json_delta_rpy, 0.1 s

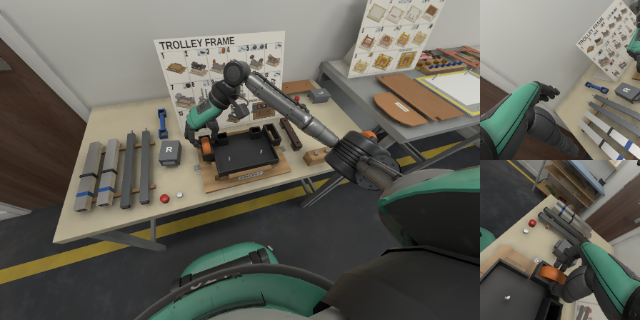R 483 -33 850, -1 0 -100, 2 100 0, 27, tips 15 26 125, 24 68 125, 6 68 125, -10 42 56, -22 42 51. L 467 329 1062, 23 -11 -97, -87 41 -26, 96, tips 15 12 123, 21 -106 124, 4 -106 125, -13 -107 122, -28 -104 102. Base. Head -17 47. Camera 146 -24 1243, 51 -20 -83, -29 -95 5

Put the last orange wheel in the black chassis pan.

{"right": {"grip": 0.41, "ring": {"ring_x": 0.5, "ring_y": -1.6, "ring_z": 0.8}, "little": {"little_x": 0.0, "little_y": -0.1, "little_z": 1.6}}}
